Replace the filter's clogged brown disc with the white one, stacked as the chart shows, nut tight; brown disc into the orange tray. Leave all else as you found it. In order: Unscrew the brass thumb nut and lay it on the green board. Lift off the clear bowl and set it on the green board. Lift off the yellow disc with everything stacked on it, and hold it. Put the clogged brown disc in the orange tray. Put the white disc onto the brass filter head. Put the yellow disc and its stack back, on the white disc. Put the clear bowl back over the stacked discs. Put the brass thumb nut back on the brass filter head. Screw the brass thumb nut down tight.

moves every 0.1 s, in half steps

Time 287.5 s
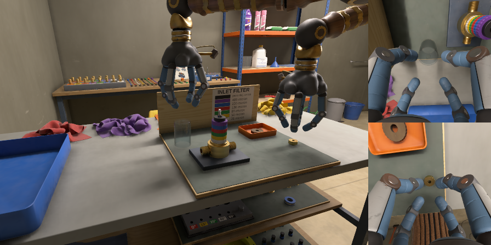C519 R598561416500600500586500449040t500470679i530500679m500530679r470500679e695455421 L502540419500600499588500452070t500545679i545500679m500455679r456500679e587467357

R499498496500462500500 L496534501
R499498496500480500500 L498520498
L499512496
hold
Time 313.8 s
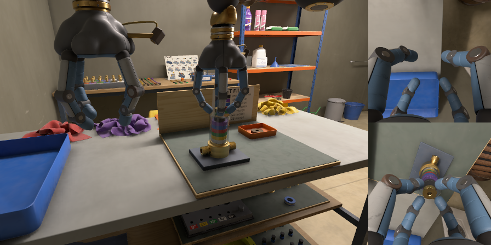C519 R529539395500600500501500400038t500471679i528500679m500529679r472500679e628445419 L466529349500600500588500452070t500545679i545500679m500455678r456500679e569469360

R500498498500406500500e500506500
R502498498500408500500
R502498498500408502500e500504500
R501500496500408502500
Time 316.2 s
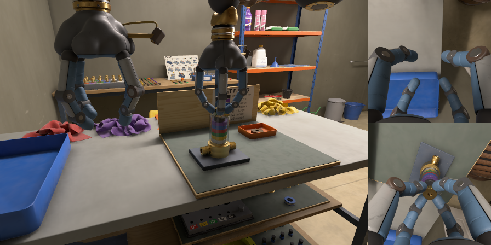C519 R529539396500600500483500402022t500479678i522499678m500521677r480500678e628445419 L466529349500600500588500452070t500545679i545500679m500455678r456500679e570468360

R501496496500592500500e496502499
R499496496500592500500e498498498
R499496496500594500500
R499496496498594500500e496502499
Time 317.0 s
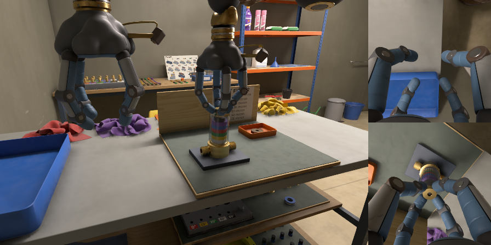C519 R530539396500600500400500505022t500479678i521500678m500521677r479499678e628444419 L466529349500600500588500452070t500545679i545500679m500455678r456500679e570469360

R499498496500592502500i490503495m501492496r509498495
R499496496500592502500e500502500
R499496496498594500500e496498499
R499498496498594500500
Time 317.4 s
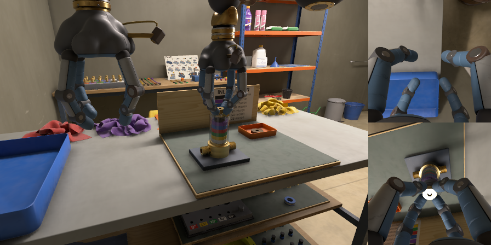C519 R530540395500600500428500570022t500479678i521501678m499521677r479499678e628443419 L466529349500600500588500452070t500545679i545500679m500455678r456500679e570469360

R499496496500594500500e496502499
R499496496500594502500e496498499
R499498496500594502500
R500496498500592500500i491500495r510499495e498496498
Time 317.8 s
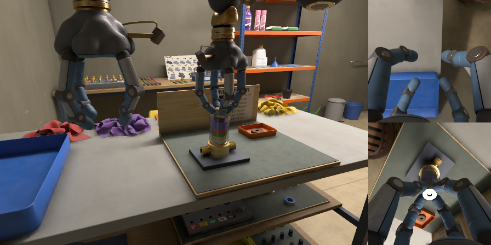C519 R530540395500600500493500600022t500479678i521501678m499521677r479499678e628442419 L466529349500600500588500452070t500545679i545500679m500455678r456500679e570468360

R500496498500592500500
R500498498500594500500e498496498
R500496498500594502500
R500496498500576502500
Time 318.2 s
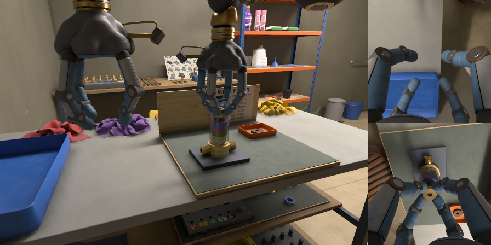C519 R530540395500600500560500580022t500479678i521500678m500521677r479500678e627440418 L466529349500600500588500452070t500545679i545500679m500455678r456500679e569469360

R500498498500538500500
hold
hold
R500496498500494500500t500504498i493501497m501493497r507499497e496500499
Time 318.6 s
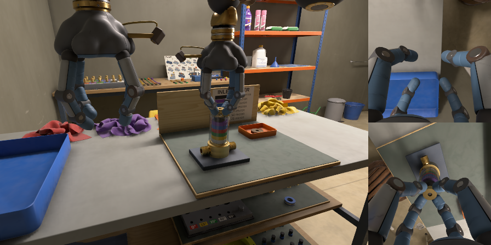C519 R530540395500600500573500569022t500479677i521500678m500521677r479500678e627441418 L466529349500600500588500452070t500545679i545500679m500455678r456500679e569469360

R500496498500486500500t500502499i497500499m500497499r503500499e496500499
R500498498500468502500t500499500i501500500m500501500r499500500
R500498498500450502500e498510500
R502498498500430500500t500498500i502499500m501502500r499500500
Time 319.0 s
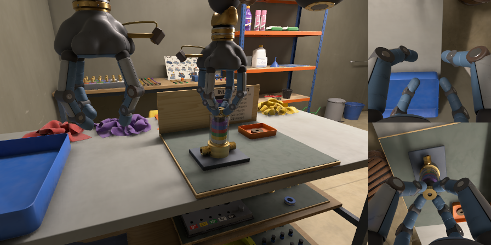C519 R529539395499600500554500584025t500478678i522501678m499523678r477499678e627441418 L466529349500600500588500452070t500545679i545500679m500455678r456500679e570469360

R502498498500414500500t500497500i503499500r498501500e498510500
R500498498500408500500t500496499i504499499m501503499r497501499
R500500498502406500500t500497500i503500500r497501499e494512499
R502500498500406500500t500499500i501500500m500501500r498500499e496506499
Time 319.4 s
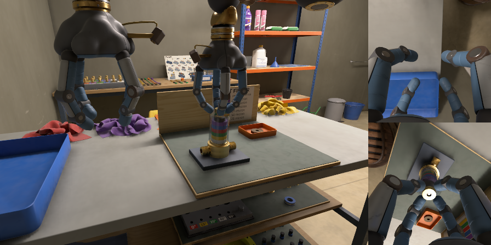C519 R529539395500600500488500599032t500474677i526500677m499526677r475500678e627442419 L466529349500600500588500452070t500545679i545500679m500455678r456500679e569469360

R502498498500408500500t500499501i501500501m500501501r498500501
R502498498500408500500t500498501i502500501m500501501r498500501e498512500
R501498496500406500500m500502501
R502498498502406500500e494512499
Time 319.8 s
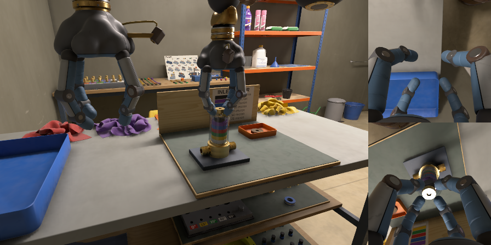C519 R529539395500600499426500567035t500473678i527500678m500527678r472500678e628443419 L466529349500600500588500452070t500545679i545500679m500455678r456500679e570469360

R502500498502406500500e496504499
R500498498500408500500t500499500
R500498498500408500500i501500500e500508500
R502498498500406500500
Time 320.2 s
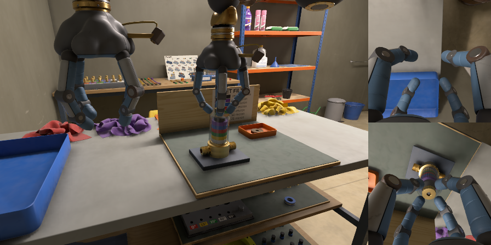C519 R529539395500600500401500510037t500472678i528500678m499528679r472500678e628444419 L466529349500600500588500452070t500545679i545500679m500455678r456500679e570469360

R502498498502406500500r499500500e496506499
R500498498502408500500
R500498498500408500500e496506499
R502500498500406500500
